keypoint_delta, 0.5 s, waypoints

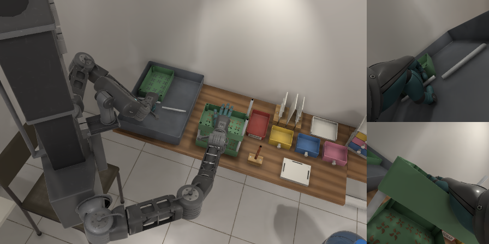R 275 1388 1072, 18 85 49, 24 -52 82, 30, tips 55 104 75, 27 144 97, 4 153 102, -17 145 97. L -62 1485 1274, 9 91 41, -29 42 -86, 13, tips 21 -26 104, 17 -65 108, 6 -43 74, -10 -40 66. Base. Camera 1500, 5 79 61, 100 -6 0

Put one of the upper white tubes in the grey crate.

R495526493494493514488508490i499489511m500500500r499499501 L498469500514505483517503491t496501502i500497500m500500499r500500500 B500500500
